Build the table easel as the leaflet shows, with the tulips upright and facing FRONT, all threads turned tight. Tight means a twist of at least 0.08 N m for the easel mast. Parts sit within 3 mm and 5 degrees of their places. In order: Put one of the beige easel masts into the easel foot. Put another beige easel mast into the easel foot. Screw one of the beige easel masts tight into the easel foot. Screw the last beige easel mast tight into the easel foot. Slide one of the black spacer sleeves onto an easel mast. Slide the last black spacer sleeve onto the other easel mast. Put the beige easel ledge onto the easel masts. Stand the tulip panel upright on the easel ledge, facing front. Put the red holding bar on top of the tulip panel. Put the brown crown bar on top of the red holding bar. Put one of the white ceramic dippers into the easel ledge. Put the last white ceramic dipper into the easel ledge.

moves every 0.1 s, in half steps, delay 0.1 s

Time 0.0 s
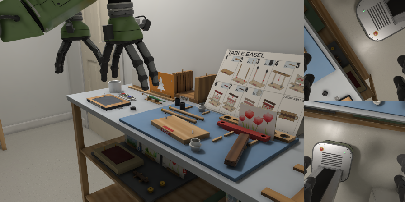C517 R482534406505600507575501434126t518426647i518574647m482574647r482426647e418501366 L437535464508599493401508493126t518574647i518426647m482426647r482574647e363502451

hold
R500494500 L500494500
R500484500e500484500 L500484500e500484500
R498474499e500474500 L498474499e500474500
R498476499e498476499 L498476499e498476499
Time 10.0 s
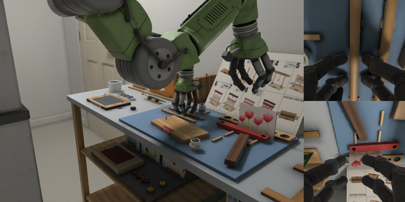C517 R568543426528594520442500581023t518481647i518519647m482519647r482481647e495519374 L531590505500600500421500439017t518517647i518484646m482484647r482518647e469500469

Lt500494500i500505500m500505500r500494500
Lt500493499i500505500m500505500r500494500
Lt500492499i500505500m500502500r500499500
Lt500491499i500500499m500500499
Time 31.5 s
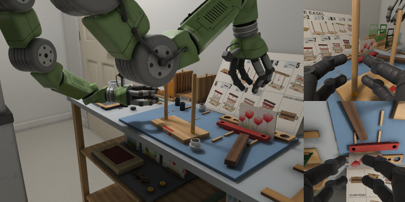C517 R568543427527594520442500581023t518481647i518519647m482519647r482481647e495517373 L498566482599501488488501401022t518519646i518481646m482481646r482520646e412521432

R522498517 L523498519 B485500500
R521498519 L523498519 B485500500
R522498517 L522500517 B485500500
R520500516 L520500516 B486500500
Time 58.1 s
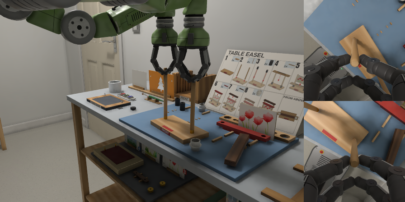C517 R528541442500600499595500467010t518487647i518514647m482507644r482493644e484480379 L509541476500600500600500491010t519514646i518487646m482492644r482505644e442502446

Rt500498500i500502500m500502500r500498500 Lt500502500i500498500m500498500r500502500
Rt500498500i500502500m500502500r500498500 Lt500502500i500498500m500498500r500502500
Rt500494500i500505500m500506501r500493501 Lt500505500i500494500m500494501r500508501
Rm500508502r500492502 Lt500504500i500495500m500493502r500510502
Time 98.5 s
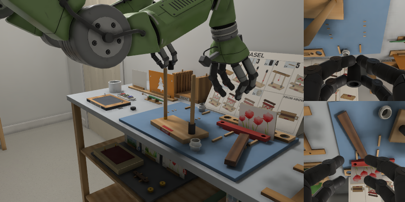C517 R552544414528594520442500581030t518477646i518523647m482523646r482477646e474506358 L511534497536590523448499585000t519510643i518494642m482483645r482517645e426503443

L477442431498510499500t500501500i500499500m500511496r500489496
L477474429500510500500m500510496
L480508440499508502500i500498501m500510497r500490497
L488532463498506501500i500499500m500511496r500489496
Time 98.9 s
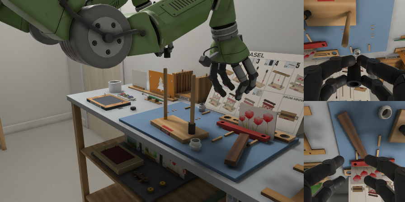C517 R552544414528594520442500581030t518477646i518523647m482523646r482477646e474506358 L506526481538590520454499589001t519511643i518493642m482483645r482517646e420502437

L494538484t500499500i500501500m500512496r500488496
L497524495r500487495
L498512499500500500500
hold
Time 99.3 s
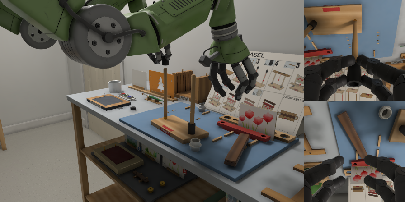C517 R552544414528594520442500581030t518477646i518523647m482523646r482477646e474506358 L505532479538591519456500590000t519510643i518494642m482483645r482517646e418504436

Lt500501500m500511496r500489496
Li500499500m500510496
Lt500501501m500510497r500490497
Lr500490496
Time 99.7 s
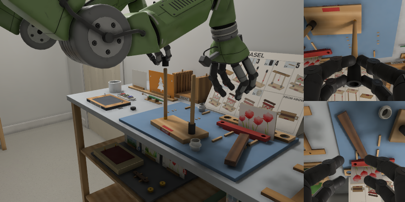C517 R552544414528594520442500581030t518477646i518523647m482523646r482477646e474506358 L505532479538591519456500590001t519511643i518494642m482483645r482517646e417504436

L498504499t500499500m500511496r500488496
L496516499t500500499r500489496
L496528499502500501500t500500499m500510496r500490496
L496538499t500501501i500499501m500509497r500490497
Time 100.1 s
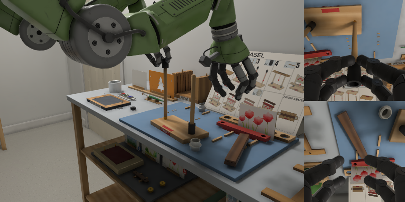C517 R552544414528594520442500581030t518477646i518523647m482523646r482477646e474506358 L505536479537591520456499590001t519511643i518493642m482483645r482517646e417506435

L498554499t500500501i500500501m500511496r500489496
L498576499t500499499i500502499m500512495r500487495
L498590499t500499499i500502499m500512496r500488495
L498596499t500501500i500500499m500510497r500489496
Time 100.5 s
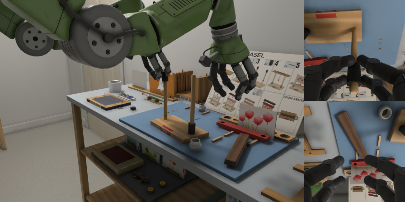C517 R552544414528594520442500581030t518477646i518523647m482523646r482477646e474506358 L505551479537591520456499590000t519510643i518494642m482483645r482517646e414510434

L499598498i500499500
L499598498t500500501m500511496r500489496
L498592499t500499500i500501500m500512496r500488496
L496582499i500501500
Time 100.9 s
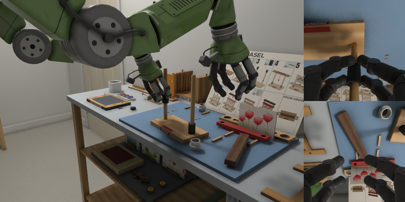C517 R552544414528594520442500581030t518477646i518523647m482523646r482477646e474506358 L505574479537591520456499590001t519510644i518494642m482483646r482517646e412515433

L498564499i500500501m500511496r500489496
L498544499t500501500i500498501m500510496r500490496
L499526498m500509497r500491497
L497516497t500502501i500497501m500508497
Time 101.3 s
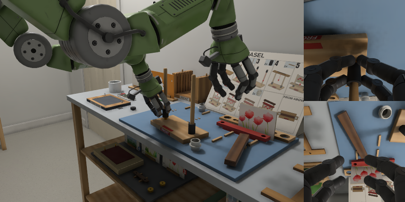C517 R552544414528594520442500581030t518477646i518523647m482523646r482477646e474506358 L505583479537591520456499590002t519511644i518493643m482483646r482517646e413517433

L498508499i500498500
Lt499500500i500500499m500510497r500490497
Lt500499499i500501499r500490496
Li500501500
Li500501500m500510496r500489496
R504502499498494501500t500494500i500506500m500506500r500494500 Lt500501501i500499501m500509497r500491497
